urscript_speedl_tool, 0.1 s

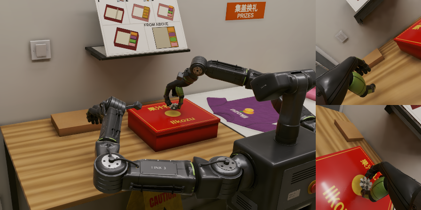R 95 595 1496, 1 100 0, -77 1 64, 38, tips 15 18 124, 24 71 125, 7 72 126, -10 40 65, -22 39 58. L -194 615 1290, -17 93 33, 44 37 -82, 40, tips 15 -20 124, 21 -74 125, 4 -75 125, -12 -75 121, -28 -77 109. Base. Camera 731, 1 37 93, 100 -4 0

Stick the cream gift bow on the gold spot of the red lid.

speedl(in_tool([-0.001, 0.003, 0.006, 0.00, 0.00, 0.00]), a=5) # right
rq_move(196) # right
set_thumb([0.000, 0.000, 0.000]) # right
set_index([0.000, 0.000, 0.000]) # right
set_middle([0.000, 0.000, 0.000]) # right
set_ring([0.000, 0.000, 0.000]) # right
set_little([0.005, 0.012, -0.014]) # right
speedl(in_tool([0.000, 0.000, 0.000, 0.00, 0.00, 0.00]), a=5) # left
rq_move(149) # left
set_thumb([0.000, 0.000, 0.000]) # left
set_index([0.000, 0.000, 0.000]) # left
set_middle([0.000, 0.000, 0.000]) # left
set_ring([0.000, 0.000, 0.000]) # left
set_little([0.000, 0.000, 0.000]) # left
set_base([0.000, 0.000, 0.00])
